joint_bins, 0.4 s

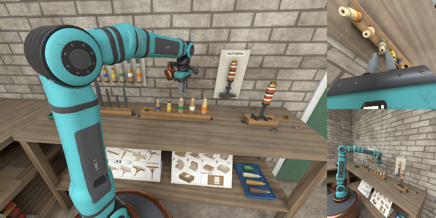R joints 53 0 100 0 80 -89, 416 -480 180, 0 0 -100, -59 81 0, 22. Camera -296 -140 507, 83 -26 -49, -31 -95 -1

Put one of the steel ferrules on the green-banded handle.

128 128 135 128 121 129 2
